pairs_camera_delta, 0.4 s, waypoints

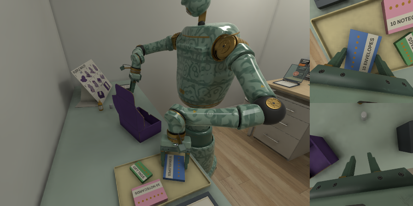R -158 -91 993, -24 90 37, -33 -44 84, 35. L 79 247 588, 0 95 30, -99 -5 14, 80. Base. Camera 1314, -1 -89 -46

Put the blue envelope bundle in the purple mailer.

R: position x=+0 y=+0 z=+0 | L: position x=+0 y=-53 z=-22 rotation rx=+0.4 ry=+3.1 rz=+1.6 grip=-4 | base forward=+0 left=+0 turn_left=+0.0
